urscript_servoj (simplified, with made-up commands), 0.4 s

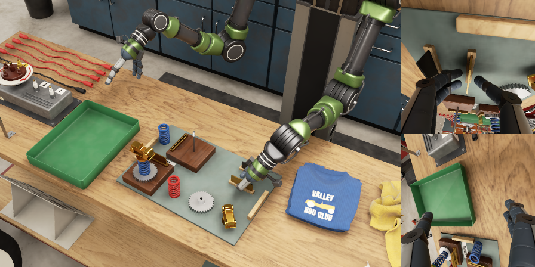R joints 34 10 119 21 -69 151, 568 -489 177, 35 -21 -91, -93 4 -37, 126, tips 0 -75 146, 12 74 147, -12 74 147. L joints -6 18 89 18 -66 -164, 644 64 44, -5 -45 -89, 100 0 -6, 21, tips 0 20 146, 12 -19 146, -12 -19 146. Torso joints 643. Base. Camera 1514 502 1232, -58 -40 -71, -56 83 -1
right: servoj([0.5907, 0.1695, 2.0843, 0.3609, -1.1977, 2.6300])
right: rq_move(0)
right: set_thumb([0.000, -0.075, 0.146])
right: set_index([0.012, 0.074, 0.147])
right: set_middle([-0.012, 0.074, 0.147])
left: servoj([-0.1119, 0.3159, 1.5490, 0.3090, -1.1448, -2.8667])
left: rq_move(212)
left: set_thumb([0.000, 0.020, 0.146])
left: set_index([0.012, -0.019, 0.146])
left: set_middle([-0.012, -0.019, 0.146])
set_torso([0.643])
set_base([0.000, 0.000, 0.0000])

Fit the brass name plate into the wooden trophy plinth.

left: servoj([-0.1120, 0.3151, 1.5489, 0.3086, -1.1434, -2.8665])
left: rq_move(230)
left: set_thumb([0.000, 0.015, 0.146])
left: set_index([0.012, -0.015, 0.147])
left: set_middle([-0.012, -0.015, 0.147])
set_base([0.000, 0.000, 0.0001])
